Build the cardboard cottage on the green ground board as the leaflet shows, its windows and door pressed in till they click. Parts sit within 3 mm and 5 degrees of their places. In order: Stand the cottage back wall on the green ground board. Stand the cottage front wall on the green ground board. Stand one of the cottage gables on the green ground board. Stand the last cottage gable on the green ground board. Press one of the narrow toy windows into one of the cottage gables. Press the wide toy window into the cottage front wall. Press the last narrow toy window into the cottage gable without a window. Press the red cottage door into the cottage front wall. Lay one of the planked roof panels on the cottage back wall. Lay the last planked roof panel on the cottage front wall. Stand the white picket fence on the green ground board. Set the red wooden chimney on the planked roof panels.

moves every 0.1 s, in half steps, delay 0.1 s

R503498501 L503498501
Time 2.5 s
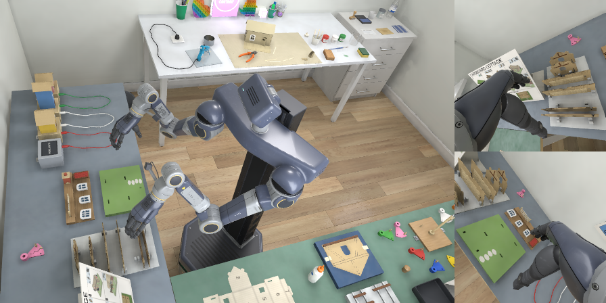C548 R437788507500600500426500432096t515488623i521606624m504606625r487607622l472604602e481804551 L466782408500600500574500567096t515512623i521394624m504394625r487393622l472396602e530795423

hold
Ri501500500r500489501l500498501
Ri502500500m501500500r500458494l502476507
Ri502500500m502500500r502437467l506446496
Rr503450448l507440468
Rl505462455
Rl501489465
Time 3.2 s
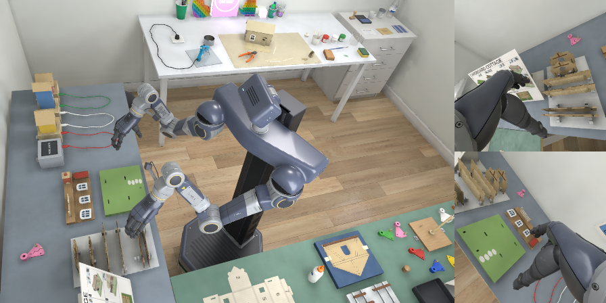C548 R437788507500600500426500432096t515488623i523605624m506606625r490540580l478541586e481804551 L466782408500600500574500567096t515512623i521394624m504394625r487393622l472396602e530795423

Rl500500486
Rt500501500i500498501m500499500r500501495l500501494
R509504483502506499500t500509501i500488501m500491500e502498503 L518504487501500506500
R518514462503514498500t500511501i500486501m500488500e502492512 L543510471503502514500
R527522439506522499500t500515501i501489500m500488500e497484520 L567514453507502521500
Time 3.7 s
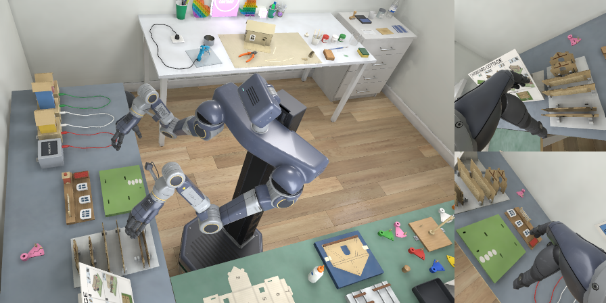C548 R438789505501600500424501435090t515493624i523597626m506601625r490540567l478539560e481803552 L468783406497600500574502567096t515512623i521394624m504394625r487393622l472396602e533799421

R535528420508526498500t500513500i501490499m500488500e483468519 L584518441509502525500
R537532410507528496500t500513500i500489500m501488500e463452512 L591520437507504524500
R536534409505528497500t500514500i500488500m501488500e443440498 L593518436503506521500
R535532407505526497500t500512500i500488500m500488500e425428478 L592518439503506517500
R535530407502524496500t500510500i500488500m500488500e419420459 L591516442500506512500
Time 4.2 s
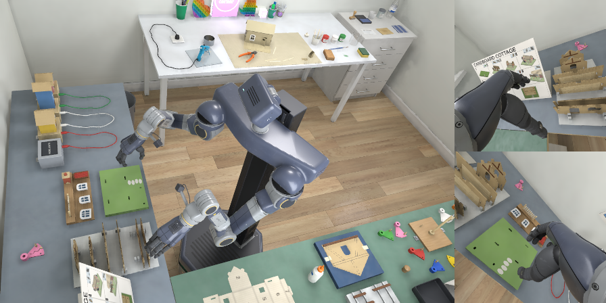C548 R446798482505600507411507455051t515514624i524579625m507581625r490540566l478539560e469788553 L490788390476597507575514565096t515512623i521394624m504394625r487393622l472396602e550814416

R532528406502522496500t500509500i500488500m500488500e418418436 L594514442495506507500
R532528406501518497500t500509500i500488500m500488500e426418418 L596512446492506502500
R531524404502516499500t500510500i500494500m500488500e434420404 L593510450487508493500
R528522404500514500500t500510500i500494500m500494500e447420394 L592506452481510488500
R525520403497510499500t500504500m500496500e464430392 L579502460481508483500e539500451
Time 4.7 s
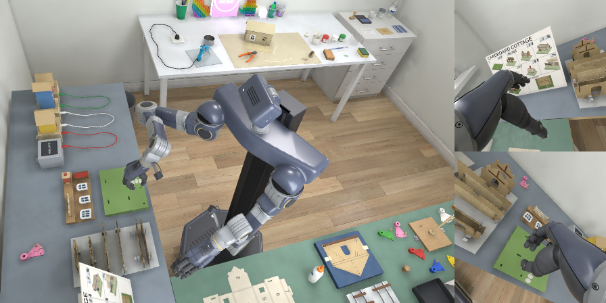C548 R454806456509599509405511472018t515529625i524563626m506562626r490540566l478539560e450766529 L515791375474597501579520558096t515512623i521394624m504394625r487393622l472396602e561819411

R524520404497506499500t500504500e480464392 L560500473483506482500e567500432
R524516404496504500500t500506498i499496499m500495499r500500499l500501499e493494394 L538500486488504486500e562500444
R523514402494500501500t500501500i500499500m500499500r500500499l500501500e500508399 Le530500476
R518512410495496503500r499500500e506506414
R514510419495494503500t500498501r500500501e510504428
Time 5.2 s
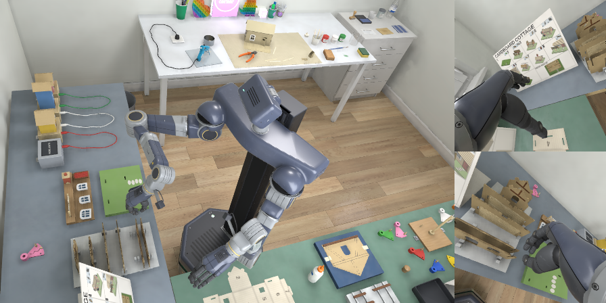C548 R460811429509599506404510475008t515535624i524558625m506558625r490540566l478539559e447762502 L526792369484598491583518552096t515512623i521394624m504394625r487393622l472396602e572819400

R511508434494494501500i500501500
R510510448494494501500
R507520464497494502500
R505536476497496502500
R502534487
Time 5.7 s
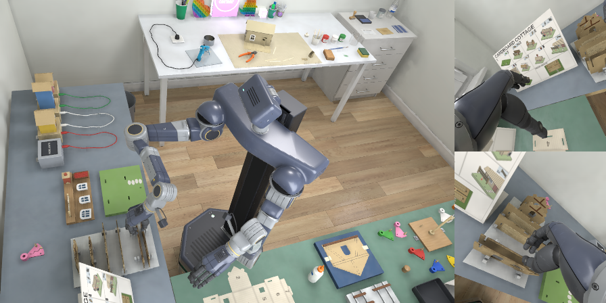C548 R462815414507600503405507470010t515534625i524559625m506559626r490540567l478540560e450765491 L526792369484598491583518552096t515512623i521394624m504394625r487393622l472396602e571819401

hold
hold
hold
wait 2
L504498502
R502498503
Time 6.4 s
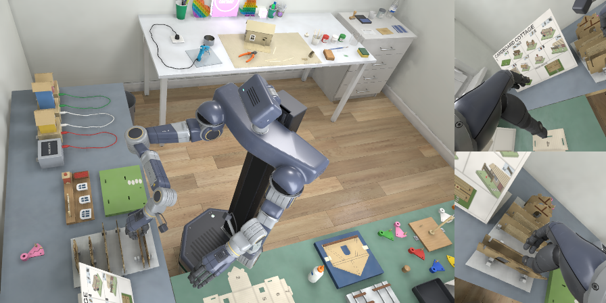C548 R462819413507600502405507469010t515534625i524559625m506559626r490540567l478540560e450766491 L526792369484598491583518552096t515512623i521394624m504394625r487393622l472396602e571819401

hold
hold
R500500500500498500500
R499510498
R499520498500498500500e502504496
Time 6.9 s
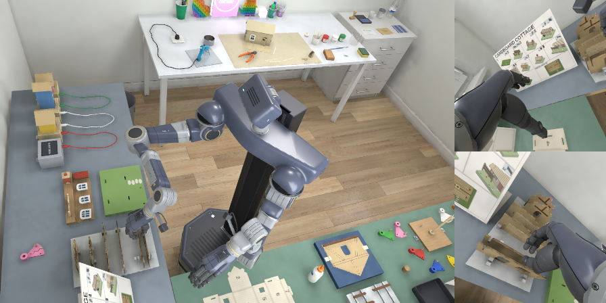C548 R462819413507600502405507469010t515534625i524559625m506559626r490540567l478540560e450767491 L526792369484598491583518552096t515512623i521394624m504394625r487393622l472396602e571819401

R500520500
R500514500
R500514500
R501512502
R501510502
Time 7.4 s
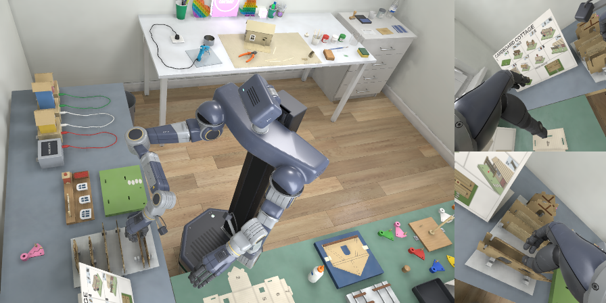C548 R462824412507600502406507468010t515534625i524559625m506559626r490540567l478540560e450768491 L526792369484598491583518552096t515512623i521394624m504394625r487393622l472396602e572819401

R498510501
R497510499
R497510499
hold
hold
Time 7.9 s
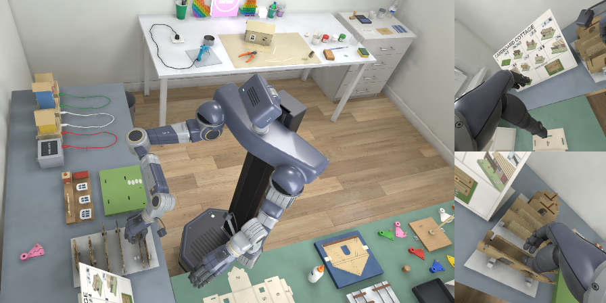C548 R461827412507600502406507468010t515534625i524559625m506559626r490540567l478540560e451770492 L526792369484598491583518552096t515512623i521394624m504394625r487393622l472396602e572819401

Rt500505500i500496500m500495500
Rt500506500i500495500
Rt500506500i500494500m500494500
Rt500506500i500494500m500495500
Rt500504498i499499499m500498498r500500499
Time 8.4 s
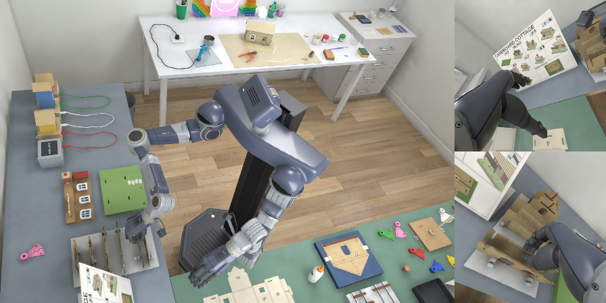C548 R461827412507600502406507468001t515538625i524555626m507554626r490540567l478540560e451770492 L526792369484598491583518552096t515512623i521394624m504394625r487393622l472396602e572819401

Rt501509496i499498498m499497497r500500497l501500498
hold
Ri499495499m499495499r500500497l501500497
Rt500508498r500500497
Rm500495498r500500497l500500498
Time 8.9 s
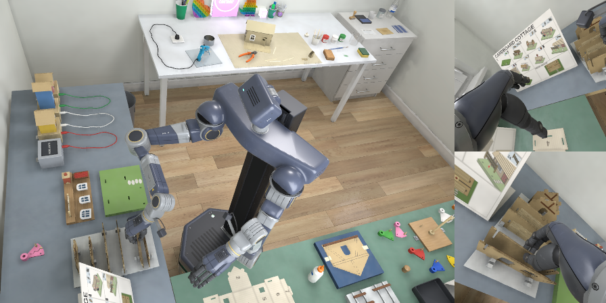C548 R461827412507600502406507468000t515540624i524555626m506554626r490540563l479540557e451770492 L526792369484598491583518552096t515512623i521394624m504394625r487393622l472396602e572819401

Rr500500497l500500498
R501496502
R501482502t501509497m500496498r500501498l500501498
R501464502
R501448502e495470498
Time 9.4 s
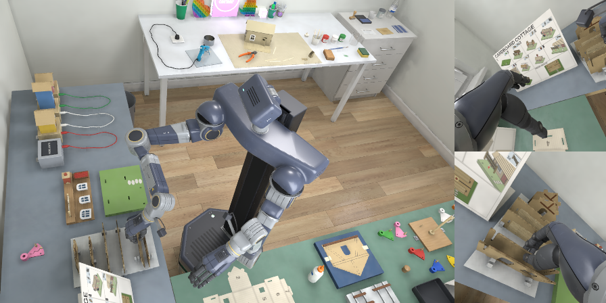C548 R461825412507600502406507468000t515539625i524554626m506554626r490540559l479540554e450768492 L526792369484598491583518552096t515512623i521394624m504394625r487393622l472396602e572819401

R499442503r499501498l500501498e495466498
R493446513500498500500e494474510
R487460526e491482528
R479482540e490494543
R472502552e490504556
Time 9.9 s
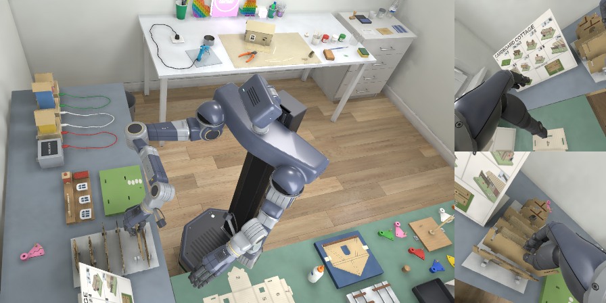C548 R459812416506600502406507467000t515539625i524554626m506554626r490541557l478542552e448762497 L526792369484598491583518552096t515512623i521394624m504394625r487393622l472396602e572819401

R461514568498498501500e491506581
R451518583499496503500e495510604
R447518590e502508609
R447516592499498503500e512506610
R446514591498498504500e522506612
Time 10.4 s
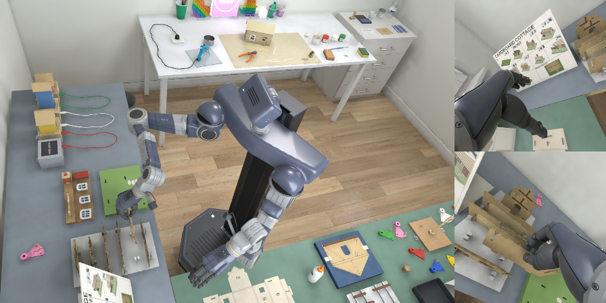C548 R446816436505600502406505465000t515539625i524554626m506554626r490541557l478542552e448764524 L526792369484598491583518552096t515512623i521394624m504394625r487393622l472396602e571819400

R446510591498498504500e532506613
R443508590498498504500e540502606
R442504588498498505500e545498599
R441498586498500508500e550496591
R442492584496500509500e554494582
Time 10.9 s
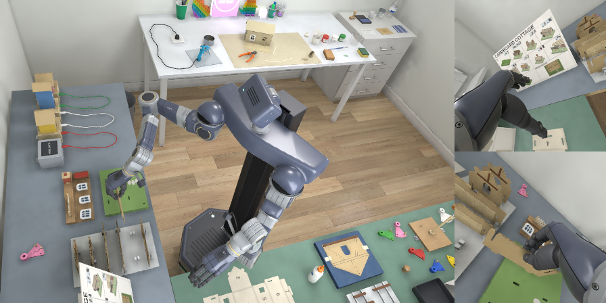C548 R430819461501600499407501463000t515539625i524554626m506554626r490541557l478542552e460764553 L526792369484598491583518552096t515512623i521394624m504394625r487393622l472396602e571819401

R448488571497500511500e547494567
R458488556497500511500e538494547
R467494539496500509500
R474504531496500509500
R486522520
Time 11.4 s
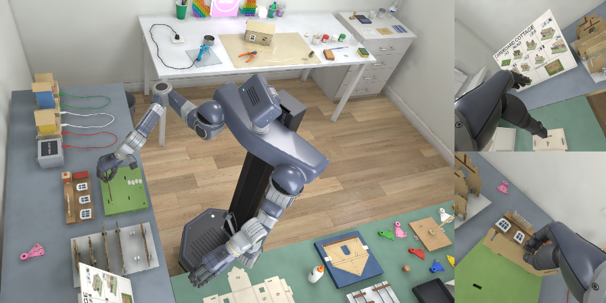C548 R418817476492600496407491463000t515539625i524554626m506554626r490541557l478542552e470764565 L526792369484598491583518552096t515512623i521394624m504394625r487393622l472396602e572819401

R493532508
R499524503
hold
hold
hold
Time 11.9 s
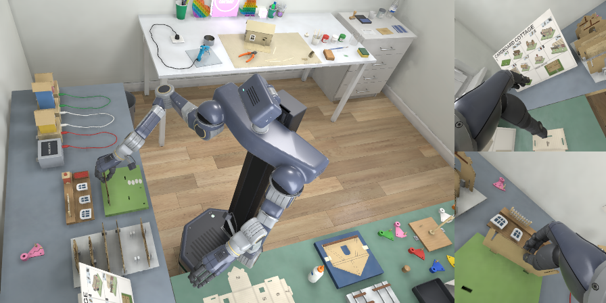C548 R416822478490599495408489463000t515539625i524554626m506554626r490541557l478542552e472768566 L526792369484598491583518552096t515512623i521394624m504394625r487393622l472396602e572819401

hold
hold
R503498498
hold
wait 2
R498504501499504498500
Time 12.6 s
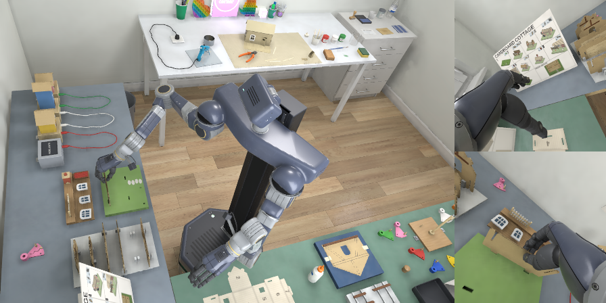C548 R416822478490599495408489463000t515539625i524554626m506554626r490541557l478542552e471768566 L526792369484598491583518552096t515512623i521394624m504394625r487393622l472396602e572819401

R495508503498506497500
hold
R501500502
hold
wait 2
R503500501
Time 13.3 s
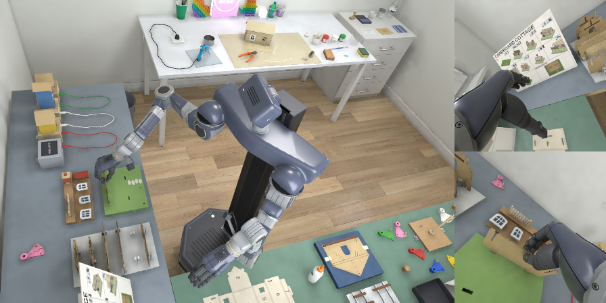C548 R415823479492600494407490466000t515539625i524554626m506554626r490541557l478542552e471769565 L526792369484598491583518552096t515512623i521394624m504394625r487393622l472396602e572819401

R503506501
R503510501
R501514502
R502514499
R502508499
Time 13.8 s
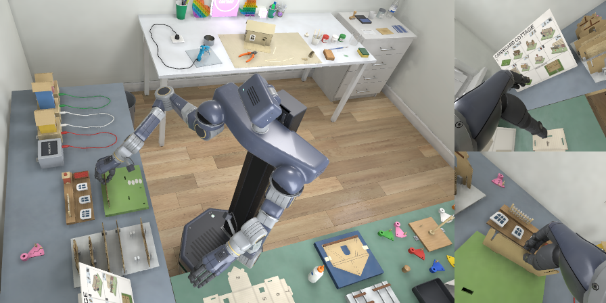C548 R415827479492600495406490466000t515539625i524554626m506554626r490541557l478542552e472771565 L526792369484598491583518552096t515512623i521394624m504394625r487393622l472396602e572819401

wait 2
Rt500504499i500498499m500498499
Rt499500500i500499500m500499500
Rt500498500i500502500m500501500
Rt500497500i500503500m500503500
Rt500497500i500504500m500504500
Rt500493500i500508500m500508500r500500502l500500502
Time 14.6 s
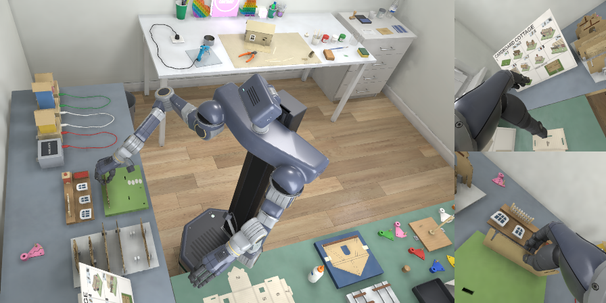C548 R415827479492600495407491466004t515537625i524556626m507556626r490541557l478542552e472771565 L526792369484598491583518552096t515512623i521394624m504394625r487393622l472396602e572819401

Rt500495500i500506500r500499504l500498504
Rm500504500l500499503
Rl501498504
Rr500500502
Rr500500502l501499503
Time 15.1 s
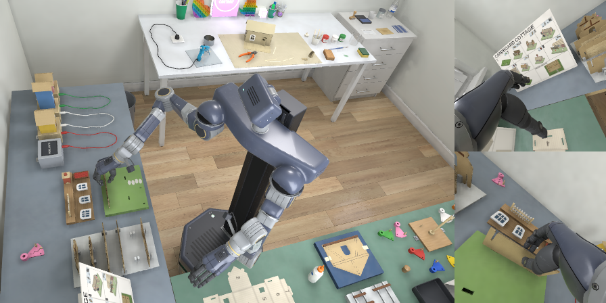C548 R415827479492600495407490466016t515531625i524563626m507563626r490540562l479539558e472771565 L526792369484598491583518552096t515512623i521394624m504394625r487393622l472396602e572819401

Ri500499500r500500502
Rr500500502l500500502
Rr500500502l500500501
Rr500500502
R503488501
R503472501e494476501
R506456494t500499500i500501500m500501500
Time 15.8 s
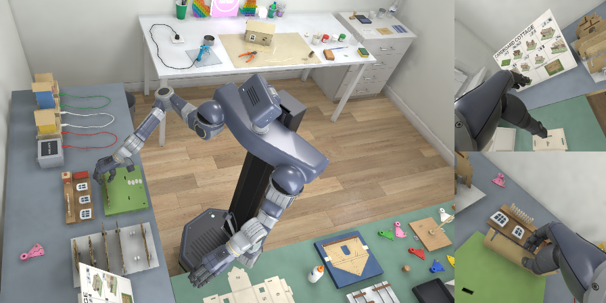C548 R415824479492600495407490466016t515531625i524562626m507563626r490540566l478539560e471769565 L526792369484598491583518552096t515512623i521394624m504394625r487393622l472396602e572819401

R514450485
R523462476500502500500
R528484468
R535500457502502499500e469504465
R547508441e459508447
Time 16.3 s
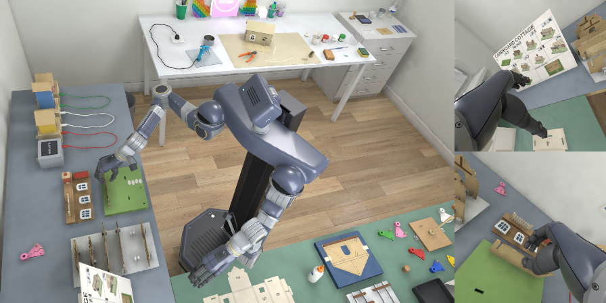C548 R421818471492600495406491467018t515530625i524563626m507564626r490540566l478539560e466767561 L526792369484598491583518552096t515512623i521394624m504394625r487393622l472396602e571819401

R560506427503502501500e450510432
R568504420502502499500e448514417
R571500418503502498500e449514410
R571496418502502496500e454510395
R570494417e461508391
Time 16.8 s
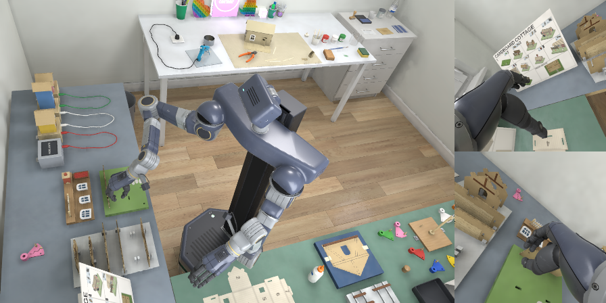C548 R438818450494600497405493469018t515530625i524563626m507564626r490540566l478539560e453770538 L526792369484598491583518552096t515512623i521394624m504394625r487393622l472396602e572819401

R569494419502500496500e471508388
R569492419502500496500e479504386
R571490418502500496500e489502382
R569488422502498496500e499502388
R564488427502498495500e508500397
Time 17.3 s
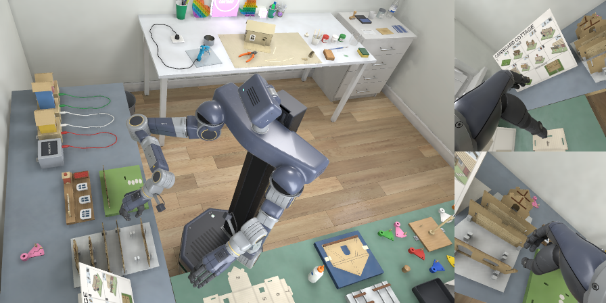C548 R457816428497600499405497468018t515530625i524563626m507564626r490540566l478539560e448771507 L526792369484598491583518552096t515512623i521394624m504394625r487393622l472396602e572819401

R556490436e513498410
R544494452501500497500e513498433 L501498502
R531508466
R521530477
R514534485499500498500
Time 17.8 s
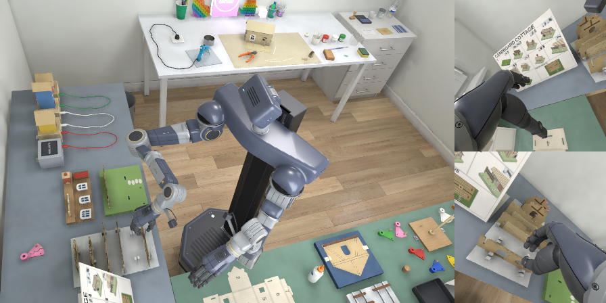C548 R467818415499600500405500468018t515530625i524563626m507564626r490540566l478539560e452772490 L526792369484598491583518552096t515512623i521394624m504394625r487393622l472396602e571819401

hold
R503502501
hold
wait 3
R499500503
hold
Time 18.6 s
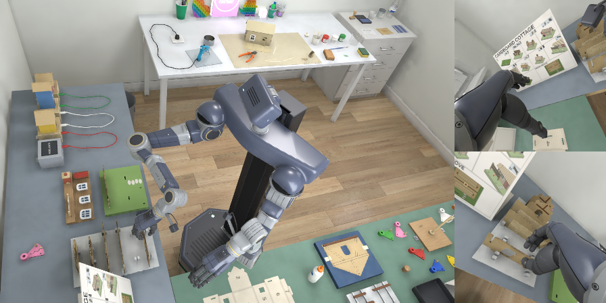C548 R468821414500600500405500468018t515530625i524563626m507564626r490540566l478539560e452773489 L526792369484598491583518552096t515512623i521394624m504394625r487393622l472396602e571819401

hold
hold
R498514501
R494530501500498500500
R495534503
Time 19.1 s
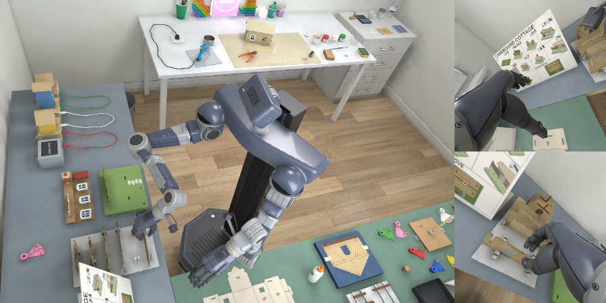C548 R467824414500600500405500468018t515530625i524563626m507564626r490540566l478539560e452775490 L526792369484598491583518552096t515512623i521394624m504394625r487393622l472396602e571819401

R499528503500500500500e503508501
R501516502
hold
hold
Rt500506500i500494500m500495500
Rt500507500i500493500m500494500
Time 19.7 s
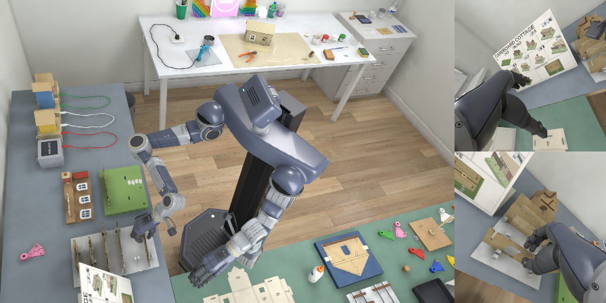C548 R467828414500600500405500468018t515530625i524563626m507563626r490540566l478539560e453776491 L526792369484598491583518552096t515512623i521394624m504394625r487393622l472396602e571819401

Ri500493499m500494499
Rt500506499i500492499m500494499
Rt500506500m500494500
Rt500504500i500497500
Rt501502499i499498499m499500500
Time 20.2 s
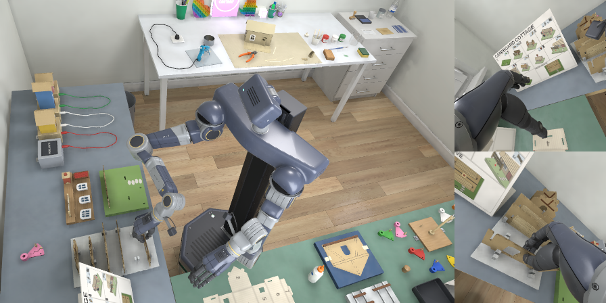C548 R467828414500600500405500468001t515538625i525553626m507554626r490540566l478539560e452776491 L526792369484598491583518552096t515512623i521394624m504394625r487393622l472396602e571819401

Rt501507497i498496498m499498498r500500499l501500499
Rt501509496r500500497l501500497
Rt501509497i499495499m500496498
Rr500500497l501500497
R501496502r500500497l501500497
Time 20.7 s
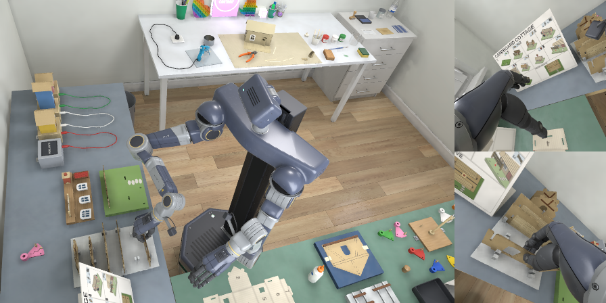C548 R467828414500600500405500468000t515539624i524553626m506554625r490540563l479539557e453776491 L526792369484598491583518552096t515512623i521394624m504394625r487393622l472396602e571819401

R503480501i499495498
R503462501r500500497l500501498
R502448503499498503500
R505444509498494504500e492470502
R508460514497488506500r500501499l500501499
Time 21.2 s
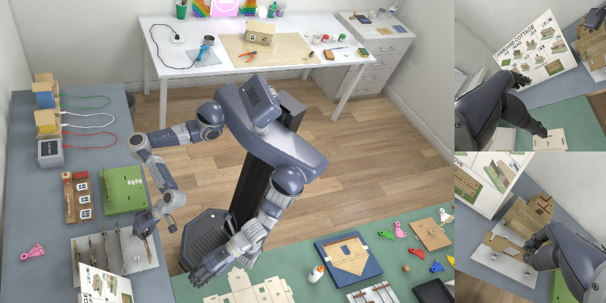C548 R467819415499600500406499467000t515538624i524552626m506554625r490540559l479540554e451772491 L526792369484598491583518552096t515512623i521394624m504394625r487393622l472396602e571819401

R510482517496484509500
R513496523493482513500
R515498526493478516500r500501499l500501499
R515500531492474518500
R513502532492470518500
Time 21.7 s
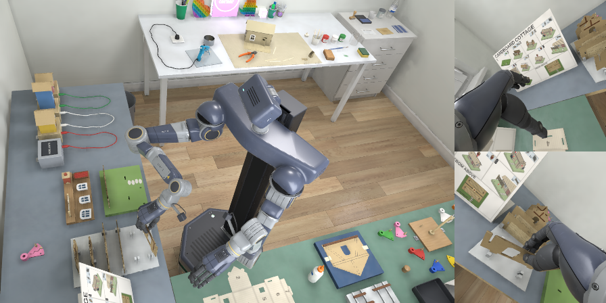C548 R470816420488599493414486451000t515538624i524552626m506554625r490541558l478541552e449770498 L526792369484598491583518552096t515512623i521394624m504394625r487393622l472396602e571819401

R512502533491468517500e490484556
R512500533491466517500e490478563
R511500535493466516500e495480567
R508502535494466515500e497478573
R505500534494466515500e502472577
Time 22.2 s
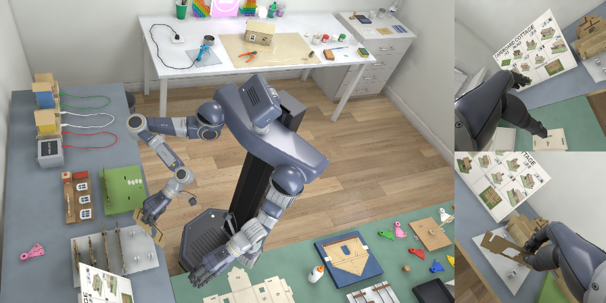C548 R472816428477595480436470429000t515538624i524552626m506554625r490542558l478542552e447765516 L526792369484598491583518552096t515512623i521394624m504394625r487393622l472396602e571819400

R503500533496466514500e506468584
R501500534496466514500e512460585
R499500535495464512500
R498500533497464511500
R497500531499464510500
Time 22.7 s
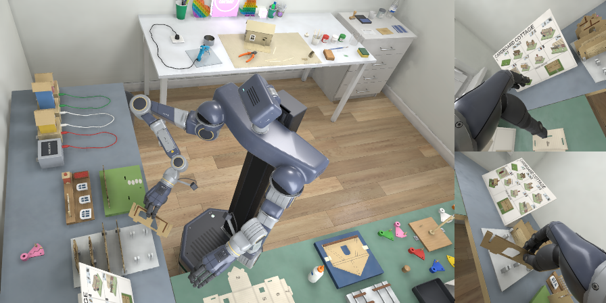C548 R472816437473591468467460414000t515538624i524552626m506554625r490542558l478542552e452755539 L526792369484598491583518552096t515512623i521394624m504394625r487393622l472396602e571819401

R494500531499464510500
R493500532500464509500
R493500532500462509500
R490500531500462509500
R490500531502464508500
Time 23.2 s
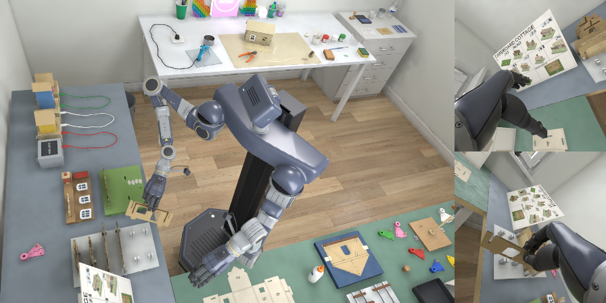C548 R470816445477588459502459409000t515538624i524552626m506554625r490542558l478542552e464748559 L526792369484598491583518552096t515512623i521394624m504394625r487393622l472396602e571819401

R490500531504464507500
R487498530504462507500
R486498528505462509500
R486498528504462507500
R485498529506464506500e508510509
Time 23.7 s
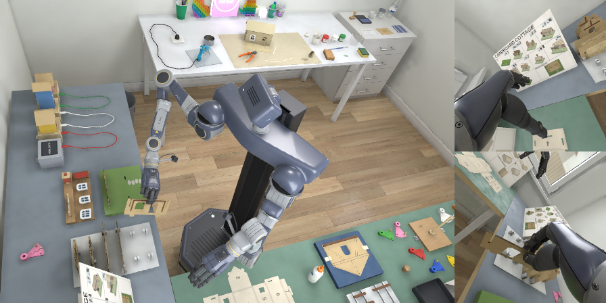C548 R466816453484588456536464414000t515538624i524552626m506554625r490542558l478542552e472748567 L526792369484598491583518552096t515512623i521394624m504394625r487393622l472396602e571819401

R484498528507464508500t500508498r499501500
R484500528508464507500
R481498527508462507500
R481498527508462507500
R480498525510464506500
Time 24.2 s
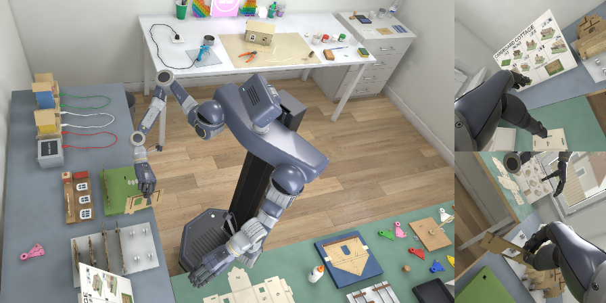C548 R461816461493590458566472430000t514538625i524552626m506554625r490542558l478542552e469748565 L526792369484598491583518552096t515512623i521394624m504394625r487393622l472396602e572819401

R480498525510464506500
R480498525510464506500
R480498525511464507500
R477498524511466507500
R477498524511466507500
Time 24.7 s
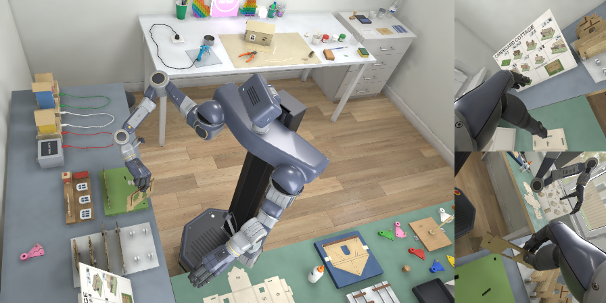C548 R455816468501594465587482454000t514538625i524552626m506554625r489542558l478542552e463745557 L526792369484598491583518552096t515512623i521394624m504394625r487393622l472396602e572819401

R477498524513464507500
R477496524513464507500
R476498523513466507500
R476498523514466508500
R474498524514466508500
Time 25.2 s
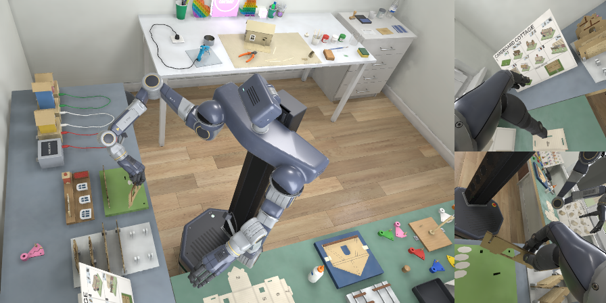C548 R448816475505597477598491484000t514538625i524552626m506554625r489542558l478542552e456741546 L526792369484598491583518552096t515512623i521394624m504394625r487393622l472396602e572819401

R474496524516466507500
R476498523516466507500
R476498523516466507500e486500464
R479498519513470507500e489506472
R481500515510476506500e489498469
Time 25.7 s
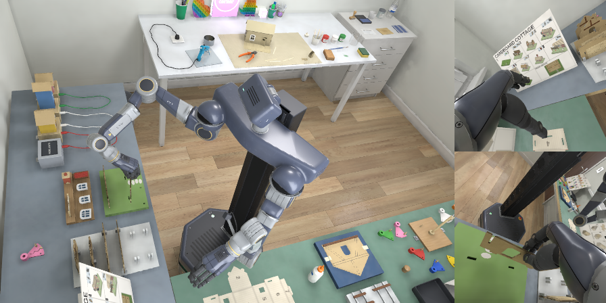C548 R441816482504600492599498515000t514538625i524552626m506554625r489542558l478542552e453740537 L526792369484598491583518552096t515512623i521394624m504394625r487393622l472396602e571819400

R483508514510478506500e490498471
R486518515510478506500
R492532509506486503500
R498538504504494502500
R501526502
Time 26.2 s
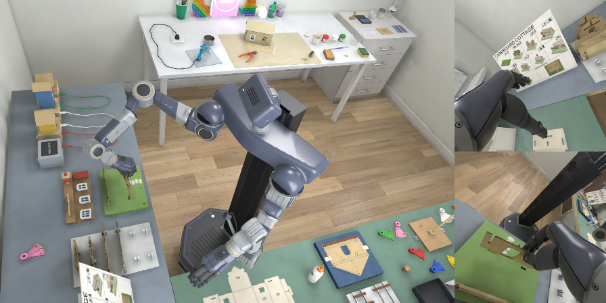C548 R437821486501600500595499532000t514538625i524552626m506554625r489542558l478542552e450742531 L526792369484598491583518552096t515512623i521394624m504394625r487393622l472396602e571819401

hold
hold
hold
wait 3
R503498498
hold
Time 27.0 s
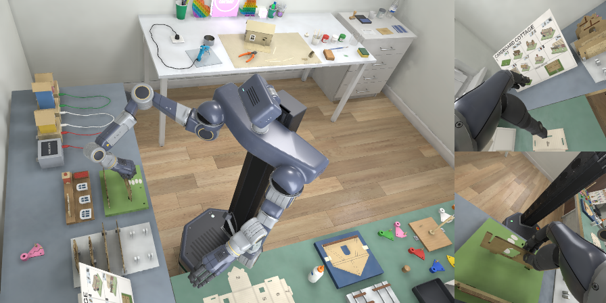C548 R437823486500600500595500532000t514538625i524552626m506554625r489542558l478542552e450743531 L526792369484598491583518552096t515512623i521394624m504394625r487393622l472396602e571819401

hold
hold
R501498502502502499500
R501500502502506499500
R502502499502510496500
R502502499502512496500
